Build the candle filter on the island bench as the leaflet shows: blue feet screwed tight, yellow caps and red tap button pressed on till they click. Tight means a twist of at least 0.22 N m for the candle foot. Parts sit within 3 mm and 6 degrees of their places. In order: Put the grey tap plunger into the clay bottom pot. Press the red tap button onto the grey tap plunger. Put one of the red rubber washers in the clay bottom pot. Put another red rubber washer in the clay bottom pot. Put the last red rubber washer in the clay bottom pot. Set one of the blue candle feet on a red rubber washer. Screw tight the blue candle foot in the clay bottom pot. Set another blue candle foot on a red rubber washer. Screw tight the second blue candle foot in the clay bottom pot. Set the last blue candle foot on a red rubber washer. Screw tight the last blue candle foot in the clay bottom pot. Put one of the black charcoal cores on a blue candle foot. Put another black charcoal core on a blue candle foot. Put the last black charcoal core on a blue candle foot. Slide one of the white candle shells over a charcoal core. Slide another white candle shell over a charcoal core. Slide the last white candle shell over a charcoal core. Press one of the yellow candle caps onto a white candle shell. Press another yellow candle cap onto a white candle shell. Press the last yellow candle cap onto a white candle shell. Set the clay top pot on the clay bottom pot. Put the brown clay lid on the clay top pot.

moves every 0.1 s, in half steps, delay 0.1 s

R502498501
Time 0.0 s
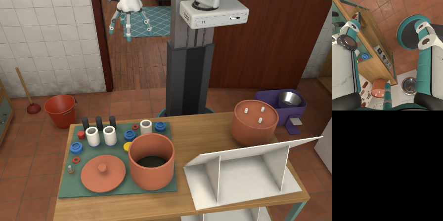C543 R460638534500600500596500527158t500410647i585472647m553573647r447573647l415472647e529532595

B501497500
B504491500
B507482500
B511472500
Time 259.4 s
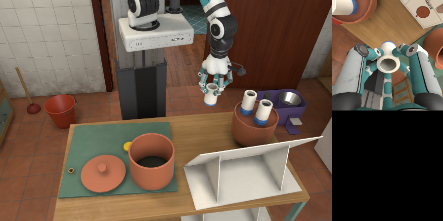C543 R549660461499600501400499505042t500473645i528491645m517525645r483524646l474491646e498537525

R600458515500494497500t500531480i460515470m476462467r525461466l540517467
R601456514501496498500
R600456512501496498500
R600458512501494498500
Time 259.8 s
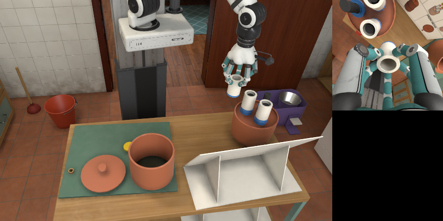C543 R571651463499600501400499502042t500473645i528491645m517525645r483524646l473492646e506540525

R600458515500494500500
R600460515498496499500
R596476514500496497500
R588506514
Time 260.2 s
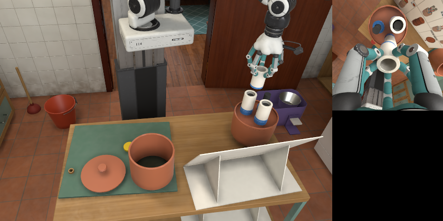C543 R595645467500600501400500497042t500473645i528491645m517525645r483524646l473492646e516546523

R567536509
R535558504i461516470
R510550503
R498524503
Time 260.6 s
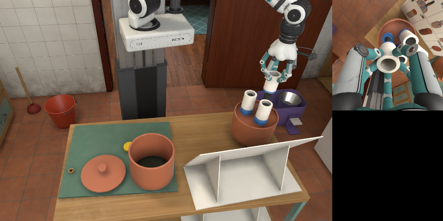C543 R603655467500600501400500497042t500473645i528491645m517525645r483524646l474492646e524554520

hold
hold
hold
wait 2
R494496501
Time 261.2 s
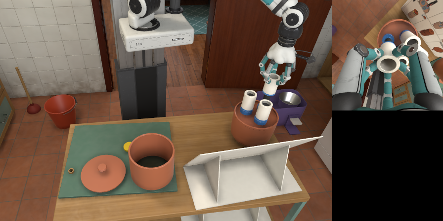C543 R603655467500600501400500497042t500473645i528491645m517525645r483524646l474492646e524554520

hold
Ri461517470m476461466r524460465
hold
hold
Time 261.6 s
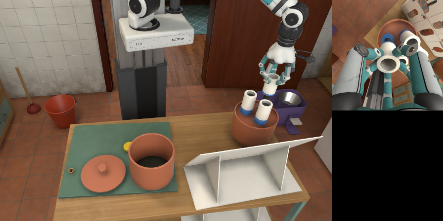C543 R603655467500600501400500497042t500473645i528491645m517525645r483524646l473491646e524554520

R498512503499500502500
R498526503l540518466
R498544503
R499554502
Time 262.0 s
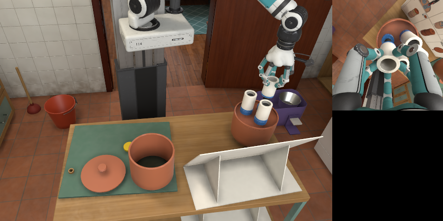C543 R603661467499600501400499497042t500473645i528491645m517525645r483524646l473492646e526556520

R498556503
R498548503
R496534502
R496522502
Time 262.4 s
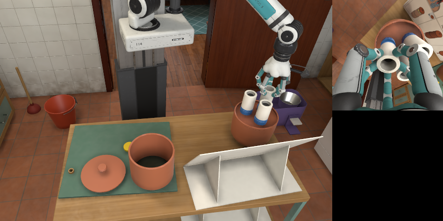C543 R603672468499600501400499497042t500473645i528491645m517525645r483524646l473492646e529560518

R497516500
R496514502
R497508500
hold
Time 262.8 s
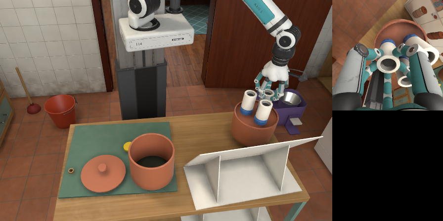C543 R603675468499600501400499497042t500473645i528491645m517525645r483524646l473492646e530561517

Rm477461467r525461466
hold
Rt500524487i468513480m481469478r520468477l533514478
Rt500509496i488505495m493488494r507487494l512506494
Rt500499500i500500501m500499500r500499500l500500501
Ri501500500m501500500r499500500l499500500
Rt500499500
Ri500500499m500500499r500500499l500500499
Rt500498500i502500500m501501500r499501500l498500500
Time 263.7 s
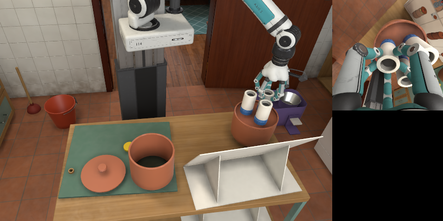C543 R603675467499600501400499497047t500471646i530491646m518527646r481526647l471491646e530561517

Rt500494500i506498500m503504500r497504500l494498500
Rt500492500i507498501m505504501r497504500l493498500
Rt500495501i504498501m503503501r498503500l495498500
R496492502i501499501m501500500r499501500l498499500
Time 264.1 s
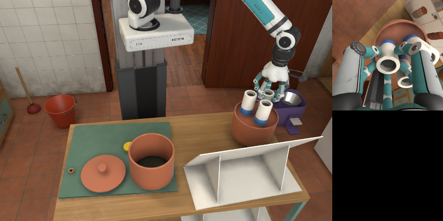C543 R603675467499600501400499497057t500464646i535489646m521530646r478530646l465489646e530561517

R493464502m500499500
R483434499
R455426493
R426442487
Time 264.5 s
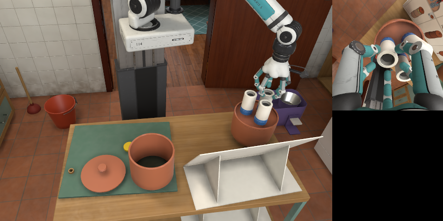C543 R599665467500600500400500497058t500463647i535488647m522530646r478530647l464488646e525555519

R406472484500492500500
R395500481500486500500
R394514480502482501500
R395516481502482501500
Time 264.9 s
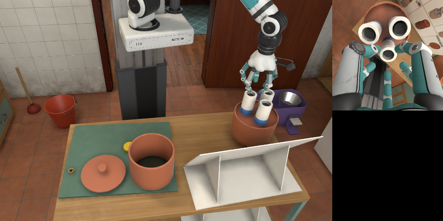C543 R578663463500600501401500489058t500463647i535488647m522530646r478530647l464488646e513546520

R394516483499482502500
R392518481499482502500
R392518481500482500500
R394520480500482500500
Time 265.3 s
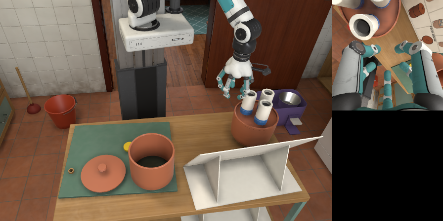C543 R555667458500600501403500475058t500463647i535488647m522530646r478530647l464488646e503542519

R395520481500482500500
R394522483499482502500
R394522483499482502500
R395522481499482502500
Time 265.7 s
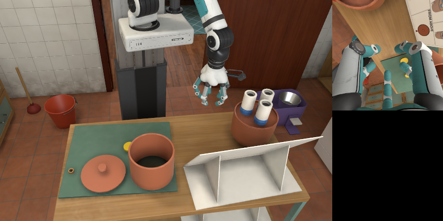C543 R533672454500600500407500462058t500463647i535488647m522530646r478530647l464488646e495539518

R395524481500482500500
R395526481500482500500
R395526481499484502500
R395526481499484502500
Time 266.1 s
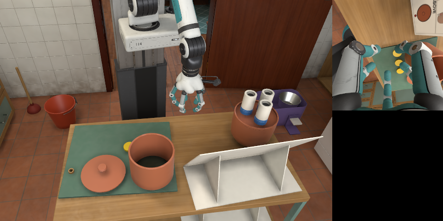C543 R513677450500600501412501452058t500463647i535488647m522530646r478530647l464488646e487540514

R397528482500482500500
R397530482500482500500
R395528481499482502500
R397530482499482502500
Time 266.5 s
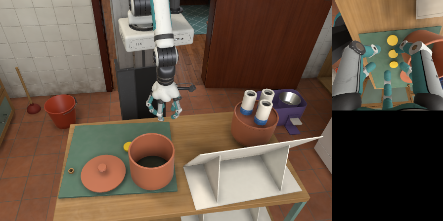C543 R491684446501600501419501441058t500463647i535488647m522530646r478530647l464488646e479542508

R398528481499482502500
R398532481499482502500
R404538483499486502500
R417548486499492502500
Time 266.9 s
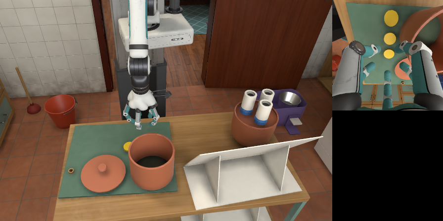C543 R470691442500600500428501430058t500463647i535488647m522530646r478530647l464488646e470547501

R443558491
R471560495
R490538500
hold
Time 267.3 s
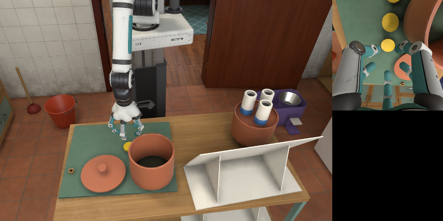C543 R459703439500600500430500429058t500463647i535488647m522530646r478530647l464488646e465554493

hold
hold
R500498503
hold
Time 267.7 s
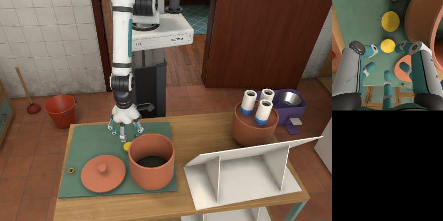C543 R459703440500600500430500429058t500463647i535488647m522530646r478530647l464488646e465554493

R500512500
R500534500
R502552501
R502558501
